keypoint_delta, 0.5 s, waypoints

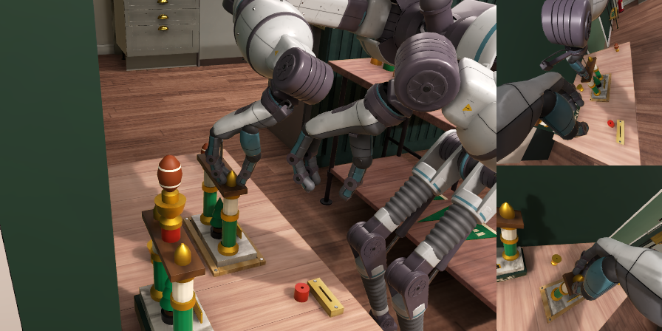R -2 485 872, 0 100 0, -92 0 39, 17, tips 22 41 153, 35 77 154, 9 81 154. L 158 403 713, 0 100 0, 86 0 -51, 39, tips 22 -28 153, 33 -87 154, 9 -88 154. Base. Camera 698, 3 47 88, 100 -6 0

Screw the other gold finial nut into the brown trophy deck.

R497500501507500526494500476t500499499i500504500m500502500 L500500500496500502504500498t500500500i500500500m500500500 B500500500
